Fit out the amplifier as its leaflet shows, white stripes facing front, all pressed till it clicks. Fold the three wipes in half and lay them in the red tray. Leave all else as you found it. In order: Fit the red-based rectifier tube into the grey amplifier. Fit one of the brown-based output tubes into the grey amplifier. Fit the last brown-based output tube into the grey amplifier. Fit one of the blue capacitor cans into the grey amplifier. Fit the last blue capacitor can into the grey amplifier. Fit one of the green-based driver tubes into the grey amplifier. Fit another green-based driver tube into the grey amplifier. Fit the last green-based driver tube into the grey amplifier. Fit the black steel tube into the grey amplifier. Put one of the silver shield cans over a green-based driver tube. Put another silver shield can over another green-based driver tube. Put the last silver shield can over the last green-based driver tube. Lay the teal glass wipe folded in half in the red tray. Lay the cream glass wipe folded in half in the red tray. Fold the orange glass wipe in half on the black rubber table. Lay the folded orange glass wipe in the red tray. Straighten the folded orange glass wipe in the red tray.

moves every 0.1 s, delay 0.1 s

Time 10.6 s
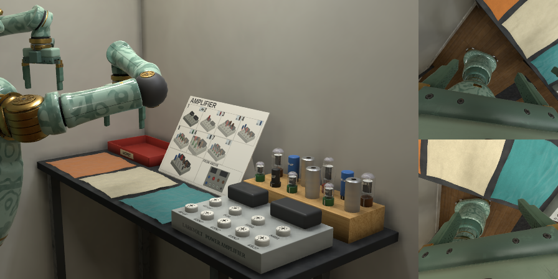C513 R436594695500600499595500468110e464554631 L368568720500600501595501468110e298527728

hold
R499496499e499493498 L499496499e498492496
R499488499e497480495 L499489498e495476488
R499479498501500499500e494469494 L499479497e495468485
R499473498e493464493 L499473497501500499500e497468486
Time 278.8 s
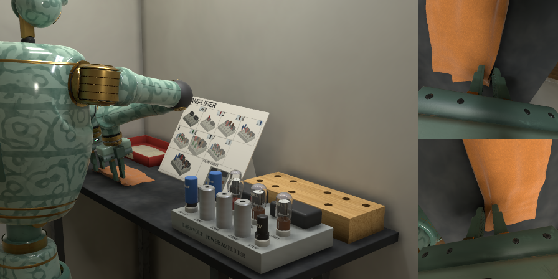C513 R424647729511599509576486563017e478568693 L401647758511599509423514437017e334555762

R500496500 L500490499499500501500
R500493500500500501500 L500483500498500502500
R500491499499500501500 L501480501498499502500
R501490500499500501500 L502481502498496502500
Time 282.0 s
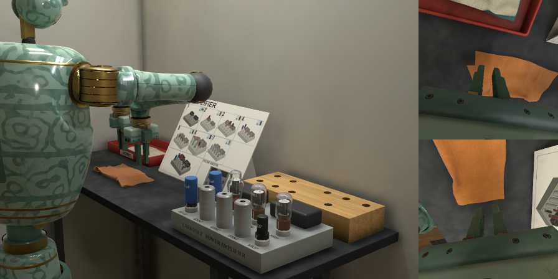C513 R445634730500600501577499564017e493560680 L420634777500600500562500421017e357550755

L501500500500499500500
hold
hold
R500502499500500500529 L499502500500500500529
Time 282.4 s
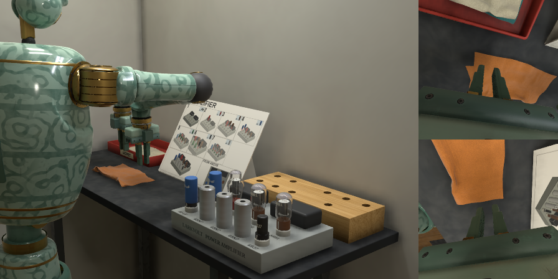C513 R445634730500600501577499564017e493560680 L421634777500600500564500423017e358551754

R501506499 L499506500
R501511499 L499510500
R502513499 L500513499
R502514500 L500514499
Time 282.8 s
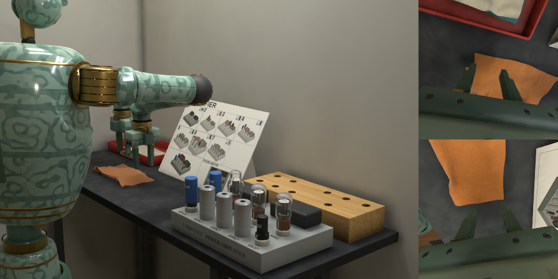C513 R446638729500600500577499564046e493563679 L421638777500600500564500423046e358553754

R502514499 L500514499
R501514500 L499514499
R501514500 L499514499
R501514500 L500514500
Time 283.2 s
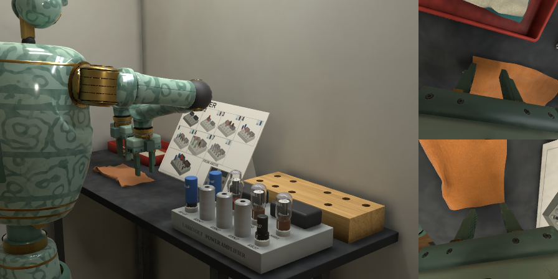C513 R446644729500600500577500564046e493567679 L421644777500600500564500423046e359558753

R500514499 L500514500
R499513500 L500513499
R500511500 L500511500
R500508499 L500508500
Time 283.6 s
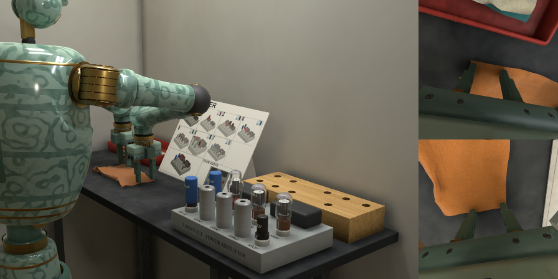C513 R446650729500600500577500564046e492570679 L421650777500600500564500423046e361562752

R500505499 L500505500
hold
hold
hold
hold
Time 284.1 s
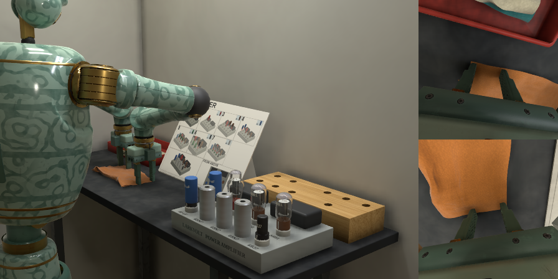C513 R446651729500600500577500564045e492571679 L421651777500600500564501423046e361563752

R500503500500500500497
hold
R501503500500501499497
hold
R501503500500500499497
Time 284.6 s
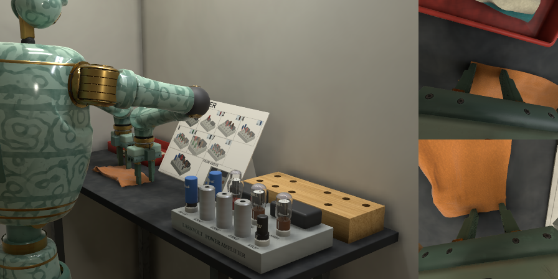C513 R446651729500600500577500564040e491571679 L421651777500600501564501423046e361563752

hold
R501503501500500499497
hold
R501503500501500500497
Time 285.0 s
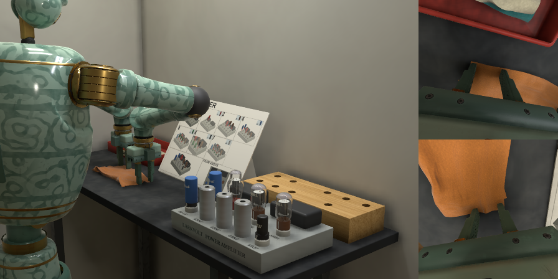C513 R446651729500600500577500564036e491571679 L421651777500600501564501423046e361563752

hold
R502503500500501499497
hold
R502503501500500499497
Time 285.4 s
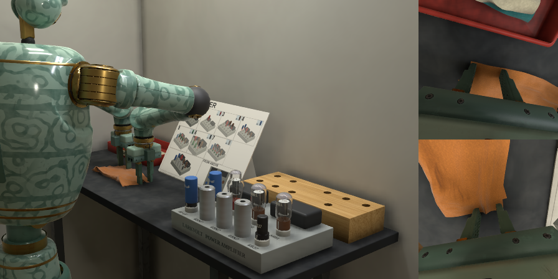C513 R446651729500600500577500564031e492571679 L421651777500600501564501423046e361563752

hold
R501503500500500500497
hold
R501503500500500499497
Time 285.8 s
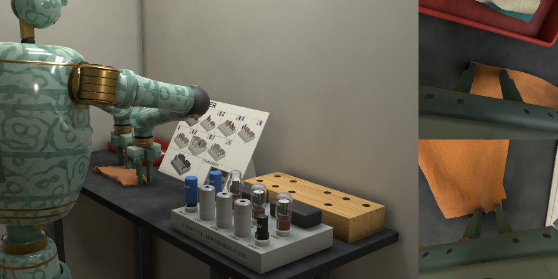C513 R446651729500600500577500564026e491571679 L421651777500600501563501423046e361563752

hold
R501503500500500499497
hold
R502503500500500500497
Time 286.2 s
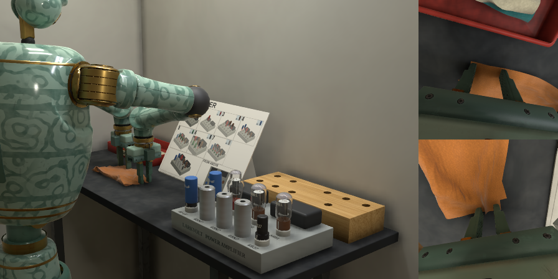C513 R446651729500600500577500564021e491571679 L421651777500600501564501423046e361563752

hold
R502503500500501499497
hold
R501503500500500500497
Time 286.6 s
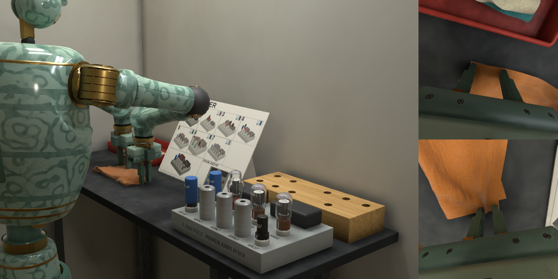C513 R446651729500600500577500563016e491571679 L421651777500600500564501423046e361563752

hold
R501503500500500499497
hold
R501503500500500500497
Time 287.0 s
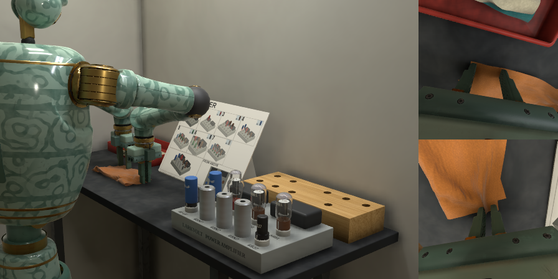C513 R446651729500600500577500564012e491571679 L421651777500600501564501423046e361563752

hold
R501503500500500500497
hold
hold
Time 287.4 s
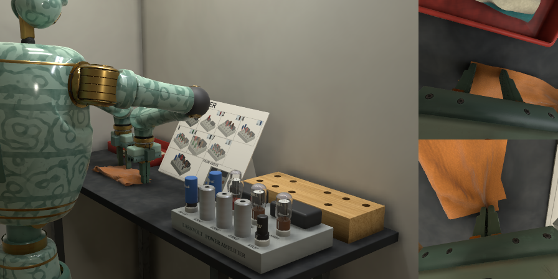C513 R446651729499600500577500564002e492571679 L421651777500600501564501423046e361563752

hold
hold
R501503500500501499496
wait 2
R501503500500500500508
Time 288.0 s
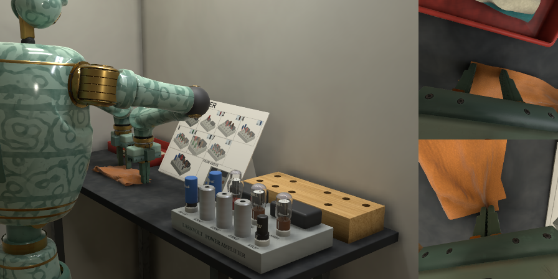C513 R446651729500600500577500563002e491571679 L421651777500600501564501423046e361563752

hold
R501503500500500500508
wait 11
R501500501 L500502499500500500497
R500496502 L500502499500500500508
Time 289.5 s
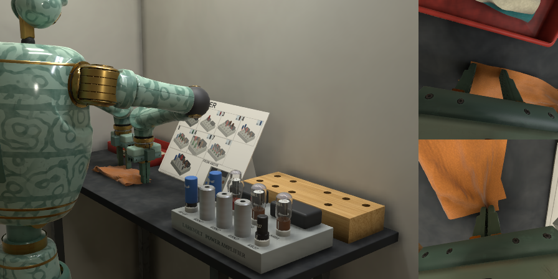C513 R446651729500600500577500564002e491571679 L421651777500600501564501423046e361563752

R498494504 L500502499499500499497
R496493506
R495495508 L500502499499500500497
R494496508
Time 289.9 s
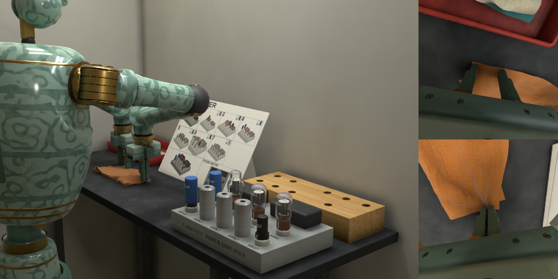C513 R445649731500600500577500564002e491570680 L421651777500600500564500423041e361563752

R495497508 L501502498500500500497
R496498507
R497499504 L500502498499500499497
L500502498499500499500
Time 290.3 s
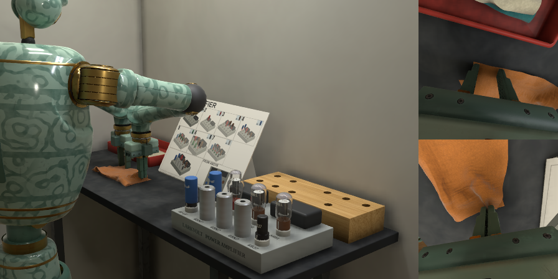C513 R443648734500600500577500564002e489569683 L421651777499600501564501423036e361563752

L500502499500500500497
L500502498500500500500
L500502498499500499497
hold
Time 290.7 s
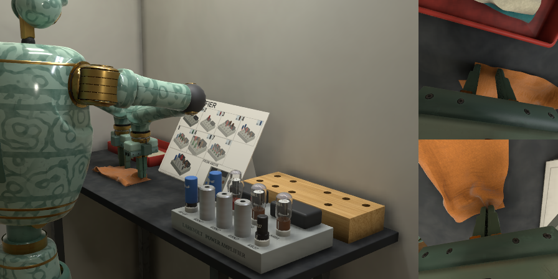C513 R443647734500600500577500564002e488569684 L421651777499600501564501423030e361563752

L500502499500500500497
hold
L500502498499500500497
hold
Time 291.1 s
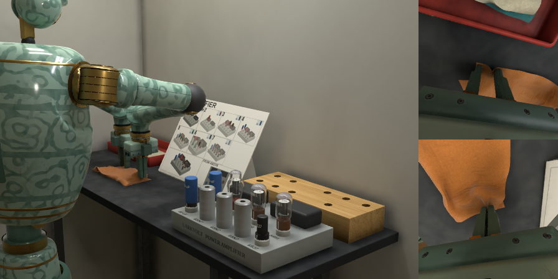C513 R443648734500600500577500564002e488569684 L421651777500600501564501423025e361563752

L500502499500500500497
hold
L500502498500500500497
hold
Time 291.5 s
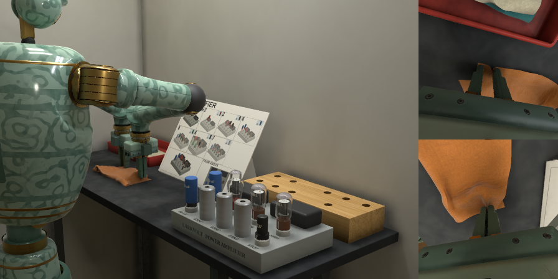C513 R443648734500600500577500564002e488569684 L421651777499600501564501423020e361563752

L500502499499500499497
hold
L500502499500500500497
L500502499500500500500
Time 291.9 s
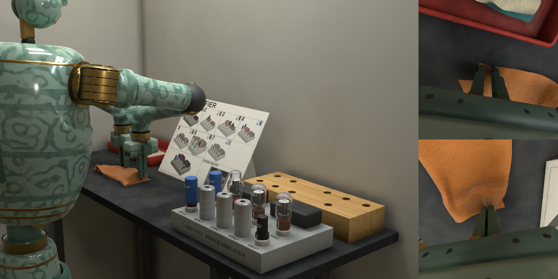C513 R443648734500600500577500564002e488569683 L421651777500600500564500423012e361563752

L500502499500500500497
R500499500500500500505
L500502499500500500497
hold
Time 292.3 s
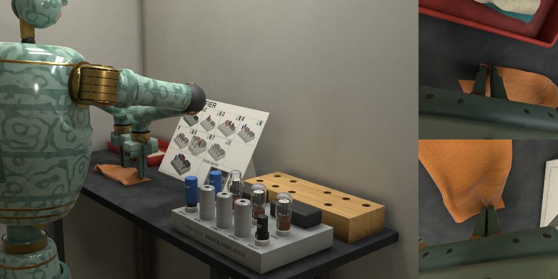C513 R443647734500600500577500564002e488569684 L421651777500600501564501423007e361563752

L500503497499500500497
hold
hold
hold
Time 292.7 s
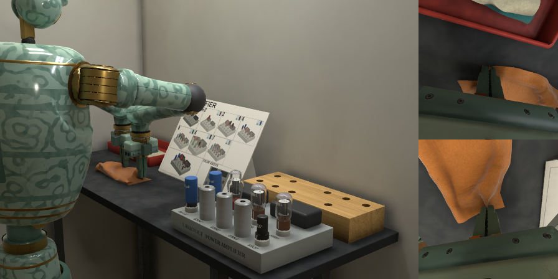C513 R443647735500600500577500564002e488569684 L421651777500600501564500423002e361563752

R499497500 L499499497
R499494501 L498496497499500500505
R499490502 L497490498e497488503
R499487502 L497485498
R499484501 L497480497
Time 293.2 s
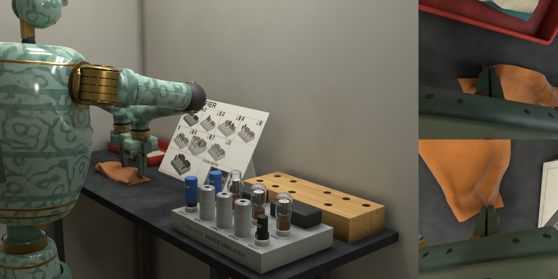C513 R443645735500600500577500563002e488567684 L420648777500600500564500423002e359559753

R498482500 L496478497
R497479500 L496475497
R496478498 L495473496
R496477497 L494473495
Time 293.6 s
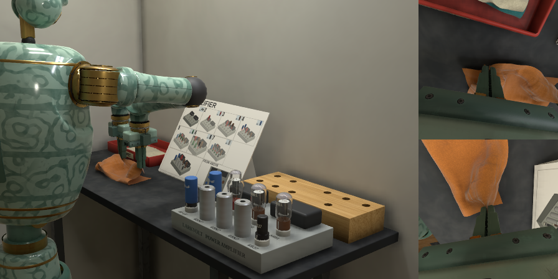C513 R442637735500600500577500564002e489562684 L419639776500600500564500423002e356551756

R495477496 L494473495
R495478496 L494474494
R495478496 L493474494
R495478496 L493474494e491478501
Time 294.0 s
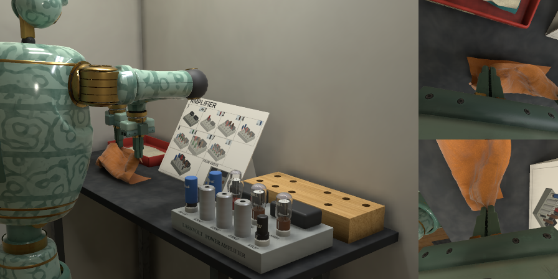C513 R440628734500600501577500564002e490556684 L416628774500600500564500423002e351543757

R494478495 L493474494e493479500
R494477495 L493473494e491480500
R494478495 L493474494500501500500e490482500
R494479495 L492475494e489480499
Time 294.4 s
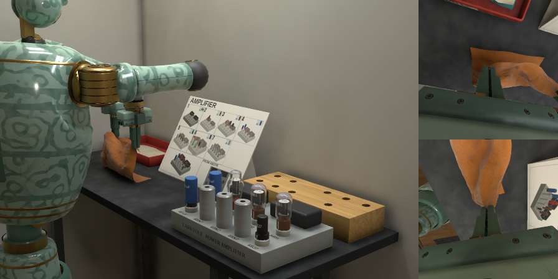C513 R438619732500600501577500564002e490551684 L414618772500600500564500423002e348536757

R493478495 L492474494e491482499
R493479494 L492475493e491482497
R492478494 L492474493e491482497
R492480493 L491476492
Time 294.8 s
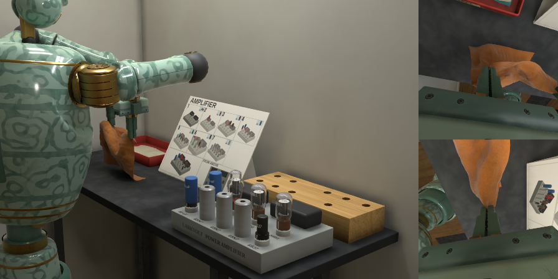C513 R435609730500600501577500564002e490543684 L411606769501600500563500423002e342526756

R492479494 L491475492
R491480493 L490475492
R490482492 L490476491
R489485491 L489477491
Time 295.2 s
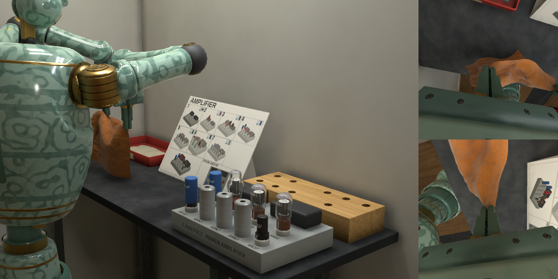C513 R432601727500600501577500564002e489537684 L407596766501600500564500423002e337519754

R488488490 L489479491
R486491489 L486483490500500501500
R485493488 L485487487
R484497487 L483492486
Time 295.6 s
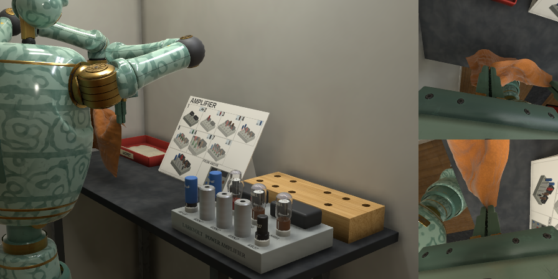C513 R428597724500600501577500564002e487533684 L403589762500600500563500423002e333515753

R483499486 L481495485
R483501486 L480498484
R482501485 L479500483
R482501485 L479501483
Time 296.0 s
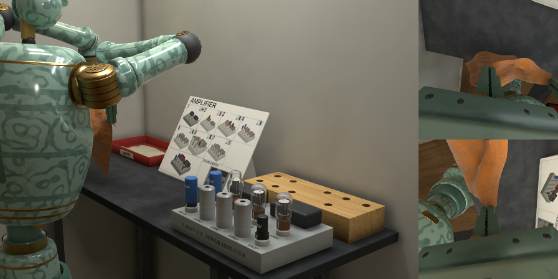C513 R421596718500600501577499564002e485531686 L396586756500600501564500423002e325511752

R484501487 L481501485
R486501489 L484501487
R489501491 L487501489
R492500493 L490501492
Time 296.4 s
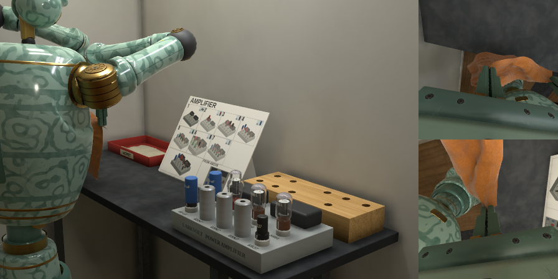C513 R414597712500600500577500564002e480529689 L387587749500600501563500423002e317509751

R494500495 L493501494
R496500497 L496500497
hold
hold
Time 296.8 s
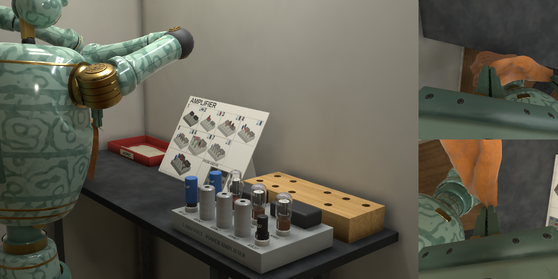C513 R412597711500600500577500564002e479528690 L385587747500600500564500423002e316509750

L500499499
hold
hold
hold
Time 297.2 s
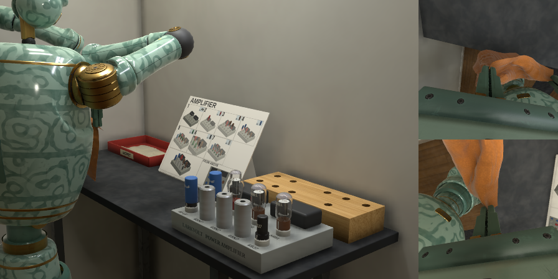C513 R412597711500600500577500564002e479528690 L385587747500600500564500423002e316509750

hold
hold
hold
R500502499 L500503500
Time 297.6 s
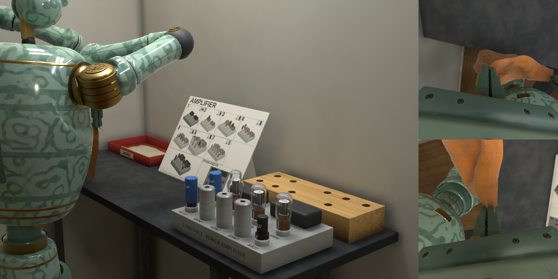C513 R412597711500600500577500564002e479528690 L385587747500600500564500423002e316509750

R500505500 L500506500
R501508500 L501510500
R501511500 L501512501
R502513500 L502515502
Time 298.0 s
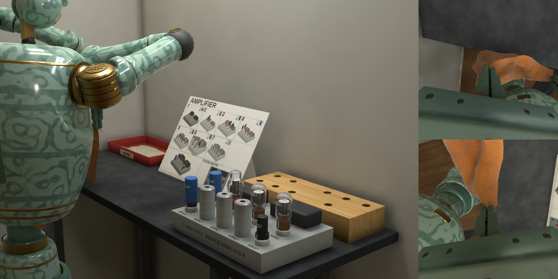C513 R412599711500600500577500564002e479530691 L385590748500600500564500423002e316510751

R503514502 L504516503
R504514503 L506516504
R505514504 L507515505
R507513505 L508514506
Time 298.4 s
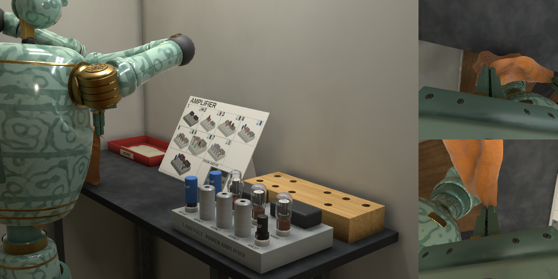C513 R413606712500600500577500564002e481535691 L387597749500600500563500423002e320515754

R508512505 L509514507
R508512506 L509514507
R508512506 L510514507
R508512506 L510513508e512507503
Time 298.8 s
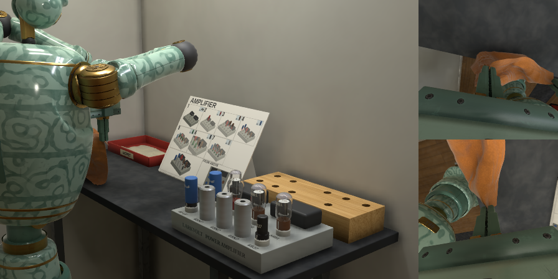C513 R416610714500600500577500564002e482538691 L390603752500600500563500423002e324518756

R508511506 L510514508
R508511506 L510513508
R508512506 L510513507
R508511507 L511512508
